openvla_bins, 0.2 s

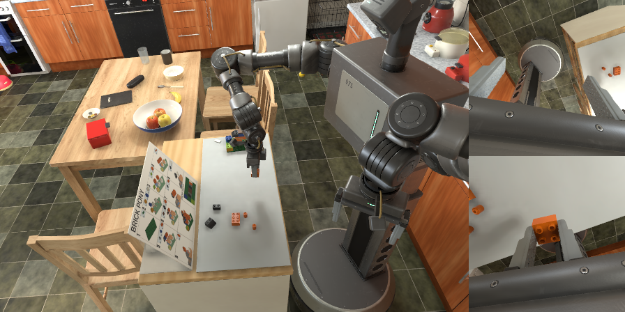R 84 61 1301, 8 72 69, 15 -69 71, 30. L 282 153 697, 8 71 70, -85 -31 42, 110. Base. Camera 1078, -8 -71 -69

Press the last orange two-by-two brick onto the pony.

127 97 151 127 123 123 3 128 128 128 128 128 128 255 128 128 128
